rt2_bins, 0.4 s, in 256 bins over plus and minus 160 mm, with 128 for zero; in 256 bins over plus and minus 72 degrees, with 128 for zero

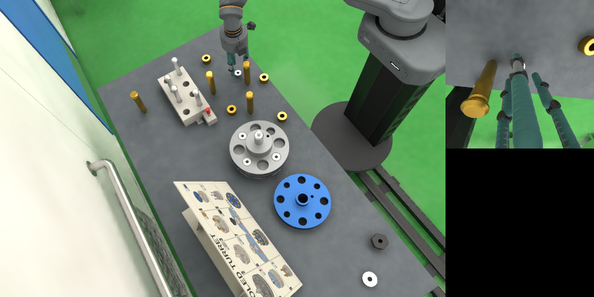R 499 -314 55, 0 0 -100, 82 -58 0, 50. Base. Camera 877 463 1122, -12 -42 -90, -86 49 -11

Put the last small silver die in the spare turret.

0 129 130 115 128 128 128 173 128 128 128
